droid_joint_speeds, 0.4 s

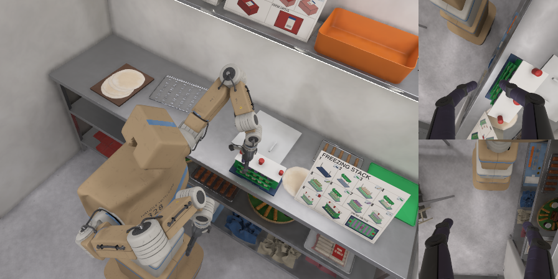R joints 136 -1 -103 106 -62 40 113, 284 -34 242, 0 0 -100, 0 100 0, 126, tips 0 -74 146, 0 74 147. L joints -11 135 22 133 -60 34 96, 272 372 226, 0 0 -100, -49 87 0, 40, tips 0 28 146, 0 -28 147. Torso joints 531. Base. Camera 466 -457 1414, -27 57 -78, 85 52 9

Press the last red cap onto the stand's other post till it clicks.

done
